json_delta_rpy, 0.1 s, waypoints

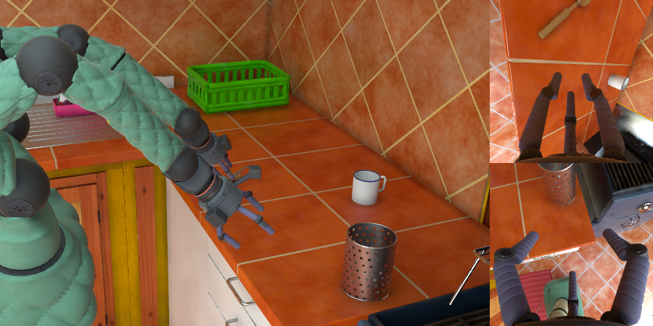R 510 -259 1130, 69 -14 -71, 17 -92 35, 102. L 615 202 1049, 56 26 -78, 57 56 60, 37. Camera -16 -1390 1857, 36 84 -41, 92 -38 3

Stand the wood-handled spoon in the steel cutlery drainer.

{"right": {"position": {"x": 0.5, "y": -0.5, "z": -0.5}, "rotation": {"roll": 0.0, "pitch": 0.4, "yaw": 0.8}}, "left": {"position": {"x": -9.9, "y": 62.9, "z": -59.0}, "rotation": {"roll": 4.5, "pitch": 2.2, "yaw": 4.6}, "grip": 0.40}}
